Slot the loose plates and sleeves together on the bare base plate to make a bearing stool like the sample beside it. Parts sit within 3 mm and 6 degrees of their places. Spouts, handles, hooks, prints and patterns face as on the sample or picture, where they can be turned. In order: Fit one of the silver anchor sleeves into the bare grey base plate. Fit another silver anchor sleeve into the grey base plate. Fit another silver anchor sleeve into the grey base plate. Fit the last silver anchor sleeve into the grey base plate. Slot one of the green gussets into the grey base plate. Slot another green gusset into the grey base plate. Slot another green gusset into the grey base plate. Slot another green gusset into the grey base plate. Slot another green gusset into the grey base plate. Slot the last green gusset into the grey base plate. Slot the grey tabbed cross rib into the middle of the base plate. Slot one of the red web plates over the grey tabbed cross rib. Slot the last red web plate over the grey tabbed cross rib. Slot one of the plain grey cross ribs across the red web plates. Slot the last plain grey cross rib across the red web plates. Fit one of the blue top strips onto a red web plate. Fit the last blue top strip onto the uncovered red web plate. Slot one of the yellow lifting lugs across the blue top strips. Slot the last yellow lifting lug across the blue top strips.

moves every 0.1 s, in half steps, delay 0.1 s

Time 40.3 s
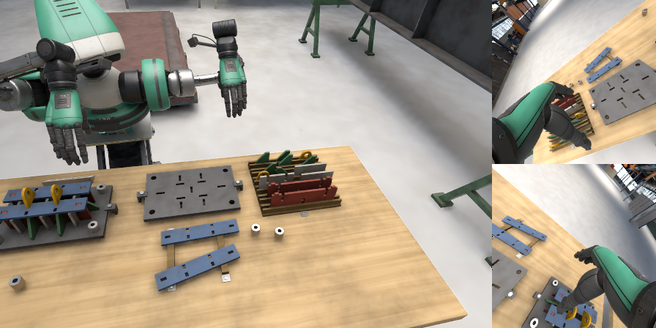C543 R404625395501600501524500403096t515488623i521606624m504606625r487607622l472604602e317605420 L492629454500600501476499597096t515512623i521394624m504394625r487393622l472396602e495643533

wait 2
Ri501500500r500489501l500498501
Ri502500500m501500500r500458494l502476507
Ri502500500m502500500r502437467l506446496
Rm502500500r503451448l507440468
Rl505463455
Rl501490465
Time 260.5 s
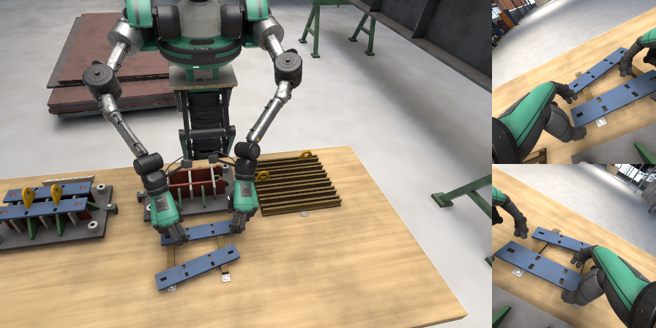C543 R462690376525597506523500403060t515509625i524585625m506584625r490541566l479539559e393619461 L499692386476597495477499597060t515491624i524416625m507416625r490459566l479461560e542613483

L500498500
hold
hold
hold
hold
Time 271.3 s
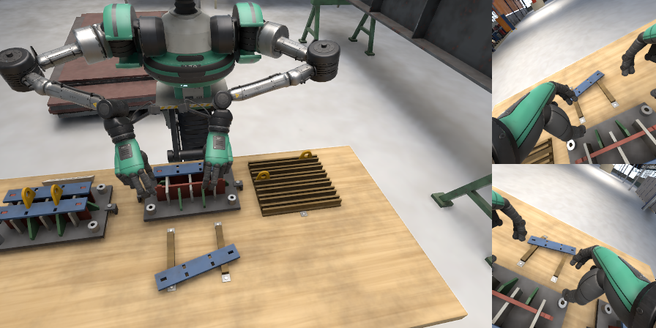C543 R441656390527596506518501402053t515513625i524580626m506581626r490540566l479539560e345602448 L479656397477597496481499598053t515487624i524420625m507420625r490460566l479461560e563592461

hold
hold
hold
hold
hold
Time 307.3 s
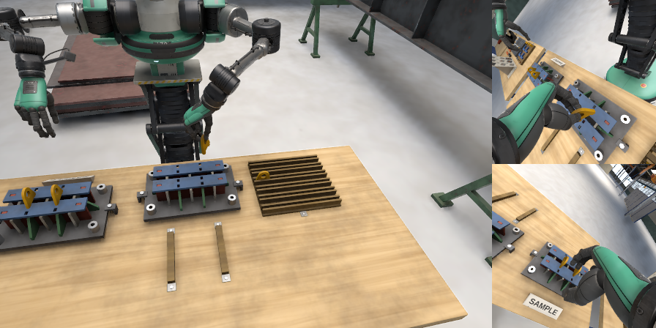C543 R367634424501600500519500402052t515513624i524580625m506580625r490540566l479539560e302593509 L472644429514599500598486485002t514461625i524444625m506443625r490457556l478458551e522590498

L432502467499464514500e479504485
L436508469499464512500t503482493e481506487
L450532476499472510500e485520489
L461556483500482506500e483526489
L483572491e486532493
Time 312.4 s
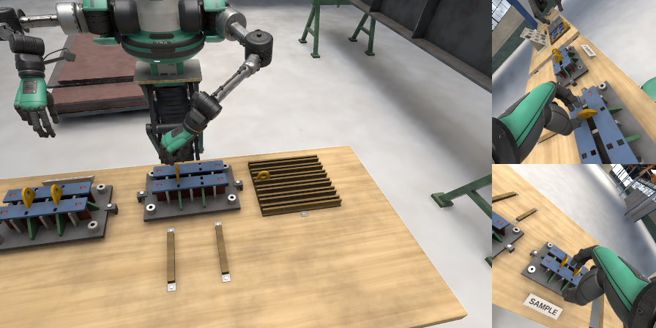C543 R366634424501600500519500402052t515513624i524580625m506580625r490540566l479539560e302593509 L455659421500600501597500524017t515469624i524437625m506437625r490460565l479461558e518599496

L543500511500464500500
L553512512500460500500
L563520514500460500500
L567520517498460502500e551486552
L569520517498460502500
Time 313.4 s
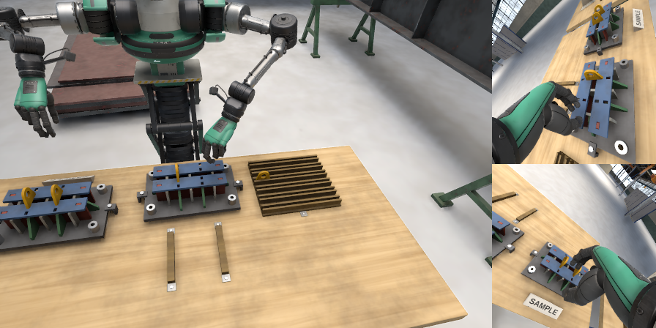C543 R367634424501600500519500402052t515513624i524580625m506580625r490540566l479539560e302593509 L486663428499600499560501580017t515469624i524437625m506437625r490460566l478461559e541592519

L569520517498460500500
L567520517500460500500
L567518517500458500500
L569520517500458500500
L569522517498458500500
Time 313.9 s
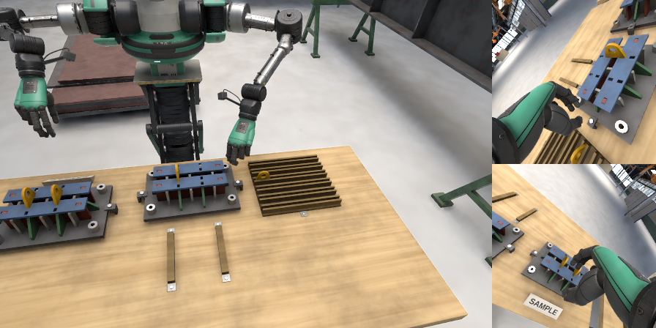C543 R367634424501600500519500402052t515513624i524580625m506580625r490540566l479539560e302593509 L502668432500600498531502595017t515469624i524437625m506437625r490460566l478461559e545591527

L569520515498460500500
L563520514500460500500
L557518514500458502500
L551522514500462500500e505506516
L545528511498472500500e502504506
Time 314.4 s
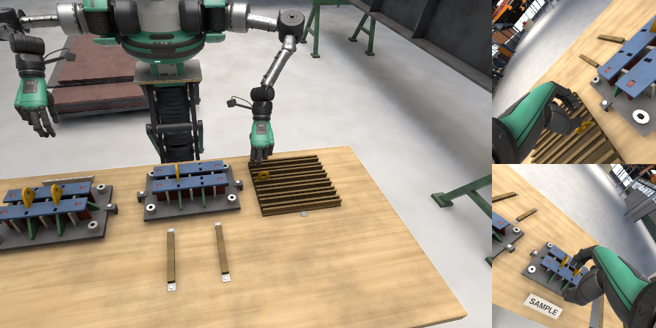C543 R367634424501600500519500402052t515513624i524580625m506580625r490540566l479539560e302593509 L518673436500600497496503600017t515469624i524437625m506437625r490460566l478461559e548594535

L536534506500484500500e500504500
L522540506500492500500
L508530503
hold
hold
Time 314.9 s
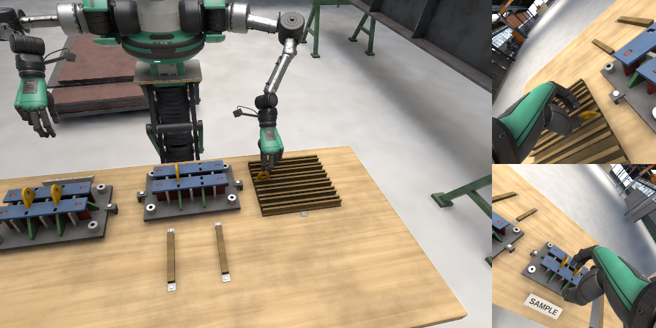C543 R367634424501600500519500402052t515513624i524580625m506580625r490540566l479539560e302593509 L526681438501600496482504598017t515469624i524437625m506437625r490460566l478461559e548596536

hold
hold
L500500500
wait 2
L500512498
L500526498500500498500
L500532498
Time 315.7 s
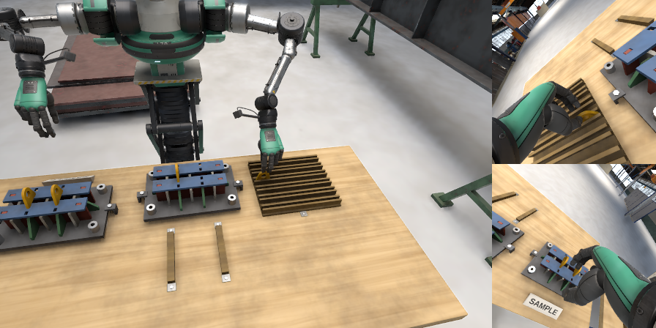C543 R367634424501600500519500402052t515513624i524580625m506580625r490540566l479539560e302593509 L526682438501600496482504598017t515469624i524437625m506437625r490460566l478461559e548597535

L502528500
L500518500
hold
hold
hold
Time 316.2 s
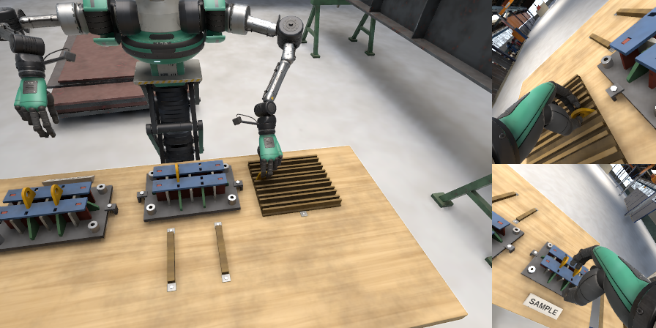C543 R367634424501600500519500402052t515513624i524580625m506580625r490540566l479539560e302593509 L526688437502600496482504598017t515469624i524437625m506437625r490460566l478461559e547599533

L502500500t500496500i500505500m500505500
hold
Li500506500m500505500
L500500500t500497501i500506500m500505500
Lt500497501i500506500m501505500
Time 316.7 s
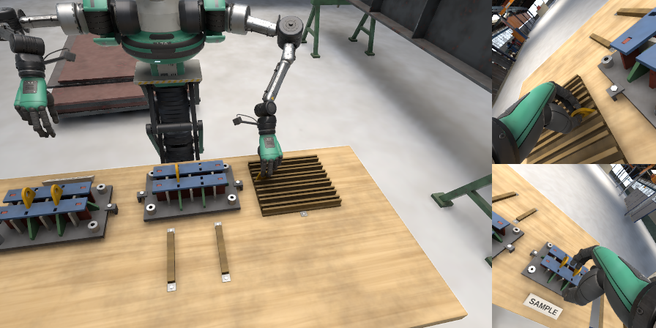C543 R367634424501600500519500402052t515513624i524580625m506580625r490540566l479539560e302593509 L526688437502600496482504598007t515465624i524444626m506443626r490460566l478461559e547599533

Lt500496500i500506500m501505500
Lt500496498i499503499m500501499
Lt501489496i498505497m499503497r500500498l501499499
L500488500t501483494i498507496m499506496r500500497l501500497
L500472500t502482493i498508496m499507496r500500497l501500497
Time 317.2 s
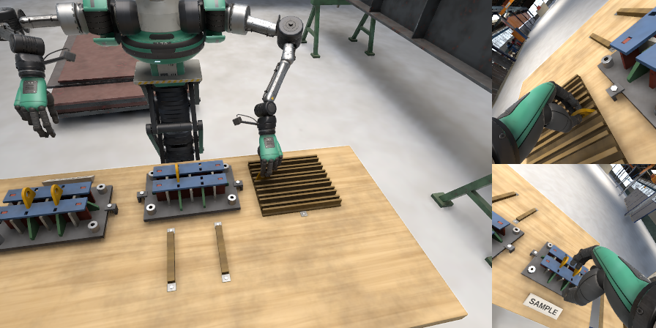C543 R367634424501600500519500402052t515513624i524580625m506580625r490540566l479539560e302593509 L526688437502600497482504598003t515464624i524446626m506445625r490460565l479461558e547599533

L500448500t502483494r500500497l501500497
L498430502r500500497
L498406500i498509497r500500497l500500498
L496398500r500500497l500500498e507466521
L482408495502508500500e503470512
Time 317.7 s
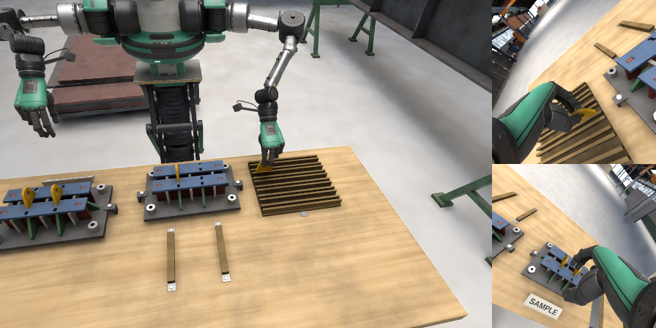C543 R367634424501600500519500402052t515513624i524580625m506580625r490540566l479539560e302593509 L526672437502600496482504598003t515463624i524446626m506445625r490460560l479461554e549595537

L468430492502516500500r500499497l500499498e500478500
L465460492500526500500
L466480492500534500500
L465494492500538500500r500499499l500499499
L459498489500540502500
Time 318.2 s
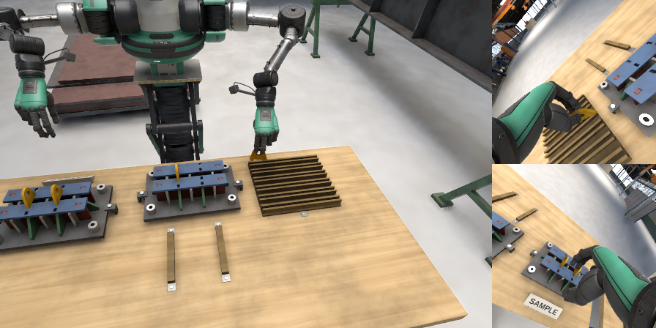C543 R367634424501600501519500402052t515513624i524580625m506580625r490540566l479539560e302593509 L517659435501600497505503600003t515463624i524446626m506445625r490459557l478459552e549590538

L455502489500540502500
L451502489500540500500r499499499l500499499
L453502489500540500500
L451502489500540500500
L453502489500540500500
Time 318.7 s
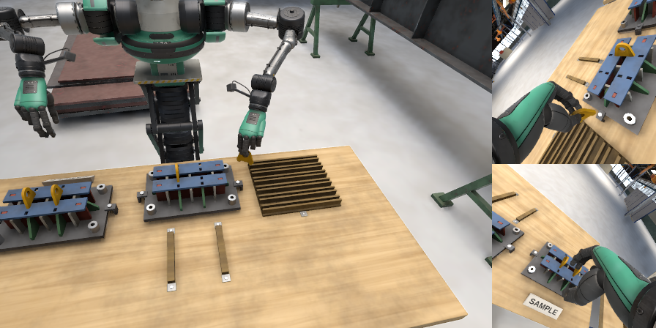C543 R367634424501600500519500402052t515513624i524580625m506580625r490540566l479539560e302593509 L507660433499600497535503593003t515463624i524446626m506445625r490458556l478458551e547591533

L453502489500540500500e485500463
L453502489500540500500
L453504489500540500500
L453504489500540500500
L453502489500540500500
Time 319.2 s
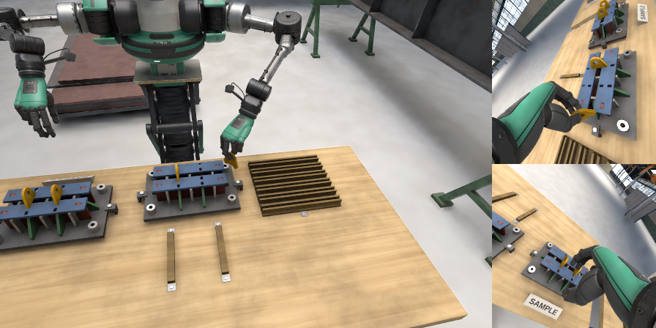C543 R367634424501600500519500402052t515513624i524580625m506580625r490540566l479539560e302593509 L495661430498600498565503576003t515463624i524446626m506445625r490458556l478458551e544592524

L453502489500540500500
L453502489500540500500
L453502489500540500500
L451502489500540502500
L451502489500538502500e461510453
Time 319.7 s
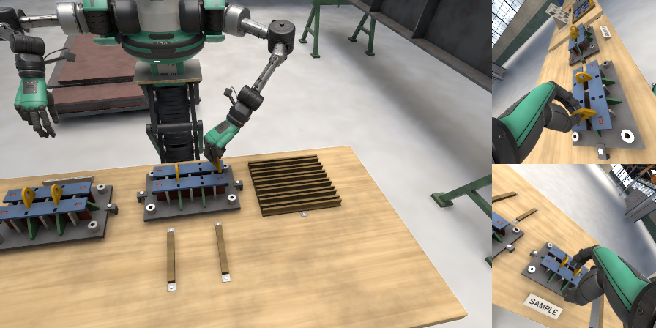C543 R367634424501600500519500402052t515513624i524580625m506580625r490540566l479539560e302593509 L481662426497600499589503545003t515463624i524446626m506445625r490458556l478458551e535598511

L453504491500536500500
L461500491498532500500t503484494i497510496m500507497r500499500
L468502492500528500500
L478500494500520500500
L486500497500512500500
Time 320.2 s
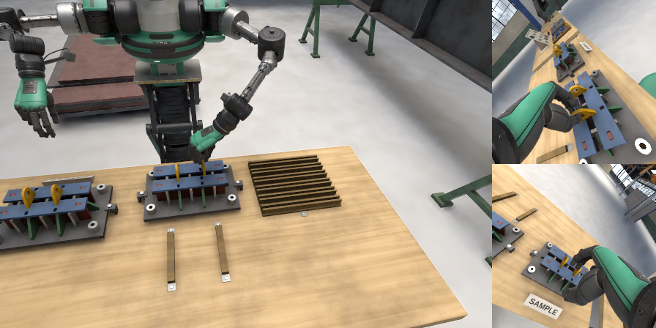C543 R367634424501600500519500402052t515513624i524580625m506580625r490540566l479539560e302593509 L472663424496600500598504520003t515463624i524446626m506445625r490457556l478458551e527600502

L494498500
L498498500500502500500
hold
hold
hold
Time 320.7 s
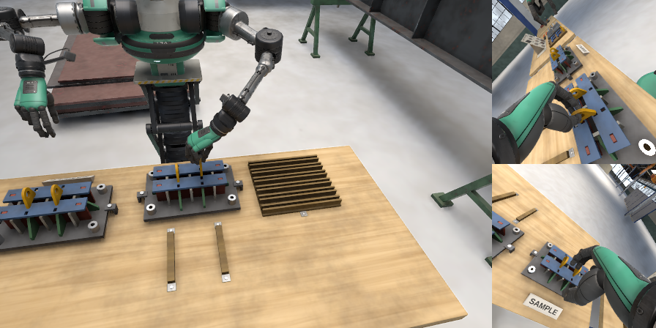C543 R367634424501600500519500402052t515513624i524580625m506580625r490540566l479539560e302593509 L471663424496600500598504518003t515463624i524446626m506445625r490457556l478458551e526600502

L500504500498498498500
L498508500
L498510502498498498500
L498506500
L500504500
hold
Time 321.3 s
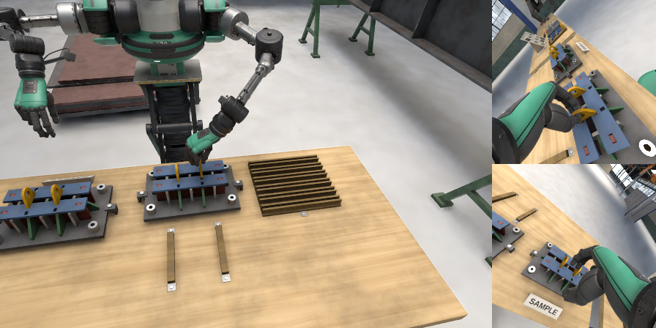C543 R367634424501600500519500402052t515513624i524580625m506580625r490540566l479539560e302593509 L471665424498600499598502519003t515463624i524446626m506445625r490457556l478458551e526601502

hold
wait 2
L500500502498500500500
L500504502
L500508502
L498510500
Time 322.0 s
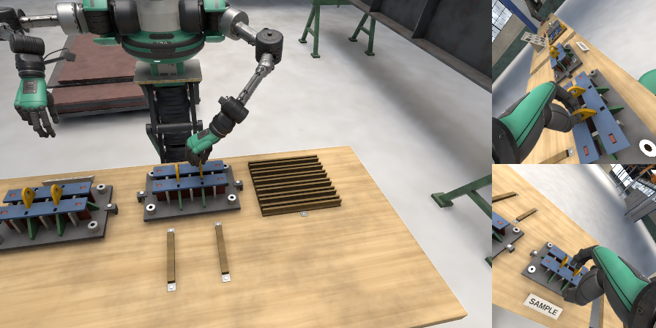C543 R367634424501600500519500402052t515513624i524580625m506580625r490540566l479539560e302593509 L471665424498600498598503519003t515463624i524446626m506445625r490457556l478458551e526601502

L498510500
hold
hold
hold
Lt501490497i499506498m500504498
L500498500t500498500i500501500m500501500
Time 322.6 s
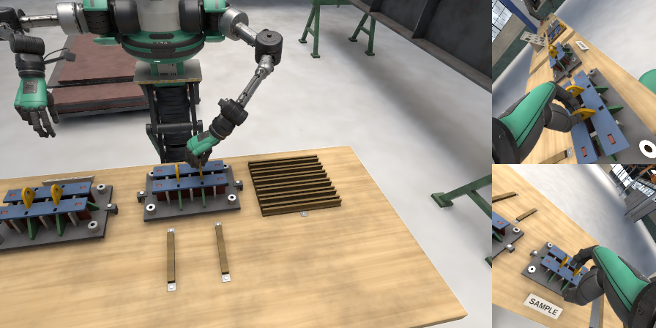C543 R367634424501600500519500402052t515513624i524580625m506580625r490540566l479539560e302593509 L471667424498600498598503519003t515463624i524446626m506445625r490457556l478458551e526602502

Lt500501500i500499500m500499500
Lt500501500i500498500m500498500
Lt500501500i500498500m500498500
Lt500502500i500497500m500497500
Lt500507500i499491500m500492500r500501502l500501502
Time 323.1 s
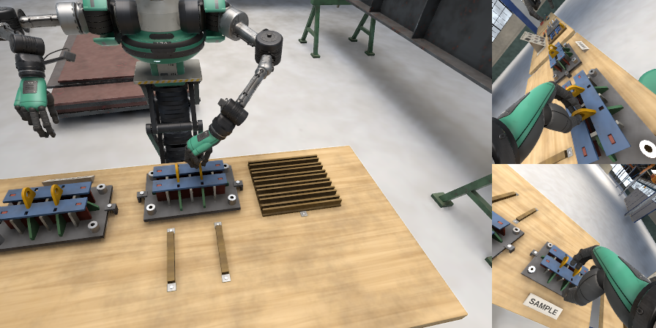C543 R367634424501600500519500402052t515513624i524580625m506580625r490540566l479539560e302593509 L471667424498600498598503519008t515466625i524443626m506442625r490457556l478458551e526602502

L500496500t500512500i499487500m500487500r500503504l500501503
L502482502t500516500i500484500m500484500r500502506l501502506
L504462506t500515500i500485500m500485500r500500504l501501504
L512444527t500509500r500500503l500500503e530468524
L520438552r500500502l500500502e549462545
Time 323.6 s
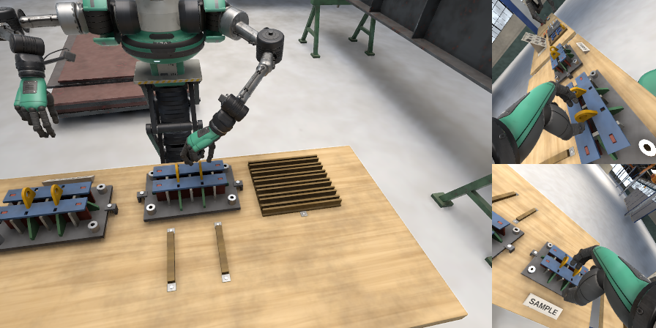C543 R367634424501600500519500402052t515513624i524580625m506580625r490540566l479539560e302593509 L471662425498600498598503519046t515484625i524423626m506423625r490459562l478460556e527600503

L533446578r500500502e565466571
L540458595r500500502e566476583
L541466599r500500502l501500501
L538470593
L529480574
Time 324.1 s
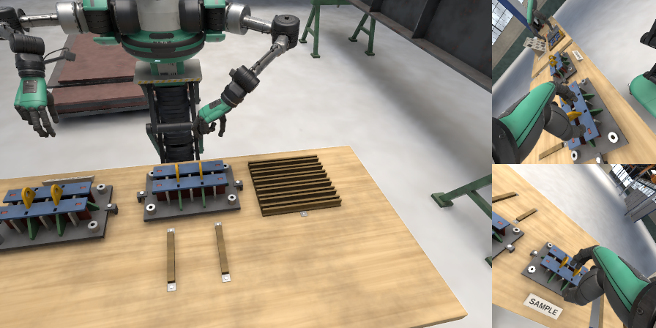C543 R367634424501600500519500402052t515513624i524580625m506580625r490540566l479539560e302592509 L480650447498600497598503520051t515486625i523421626m506420625r490459565l479460559e544593524

L520486552502500500500l500501501
L510492525
hold
L500498500
hold
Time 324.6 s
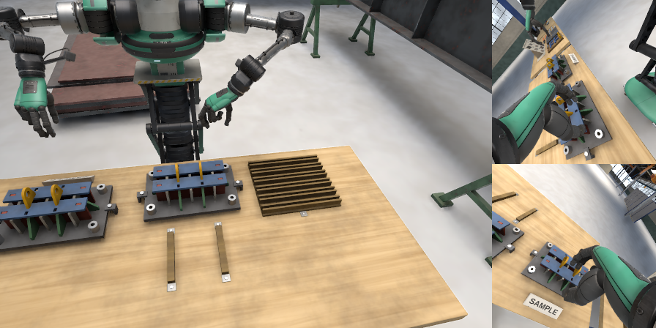C543 R367634424501600500519500402052t515513624i524580625m506580625r490540566l479539560e302592509 L483648454498600498598503520051t515486625i523421626m506420625r490459566l478461559e547592530

hold
hold
hold
hold
hold
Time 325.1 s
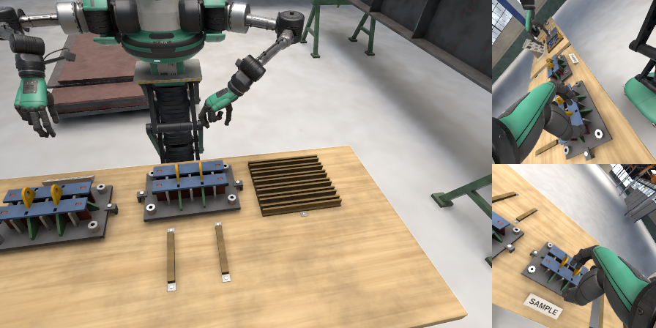C543 R367634424501600500519500402052t515513624i524580625m506580625r490540566l479539560e302592509 L483648454498600498598503520051t515486625i523421626m506420625r490459566l478461559e547592530

hold
hold
hold
hold
hold
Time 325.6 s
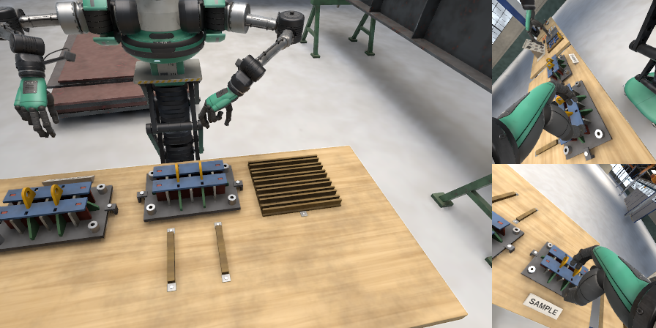C543 R367634424501600500519500402052t515513624i524580625m506580625r490540566l479539560e302592509 L483648454498600498598503520051t515486625i523421626m506420625r490459566l478461559e547592530

done
